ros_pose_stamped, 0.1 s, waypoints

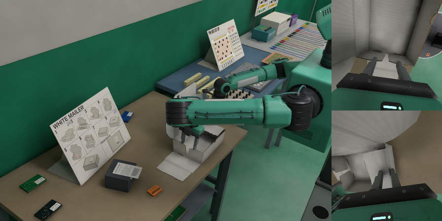R 543 -121 93, 4 26 -97, 3 -97 -26, 23. L 524 119 88, 2 0 -100, -100 -3 -2, 58. Base. Camera -147 1413 1152, 46 -72 -52, -81 -58 9
right_pose: {position: {x: 0.5430, y: -0.1210, z: 0.0931}, orientation: {x: -0.991, y: -0.011, z: -0.024, w: 0.129}}
right_gripper: {position: 0.0228}
left_pose: {position: {x: 0.5236, y: 0.1186, z: 0.0882}, orientation: {x: -0.716, y: 0.698, z: -0.010, w: 0.007}}
left_gripper: {position: 0.0580}
base: {forward: 0.0000, left: 0.0000, turn_left: 0.000}

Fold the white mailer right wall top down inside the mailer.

right_pose: {position: {x: 0.5459, y: -0.1199, z: 0.0675}, orientation: {x: -0.993, y: -0.011, z: -0.103, w: 0.052}}
right_gripper: {position: 0.0224}
left_pose: {position: {x: 0.5232, y: 0.1202, z: 0.0759}, orientation: {x: -0.716, y: 0.698, z: -0.005, w: -0.002}}
left_gripper: {position: 0.0595}
base: {forward: 0.0001, left: 0.0000, turn_left: 0.000}
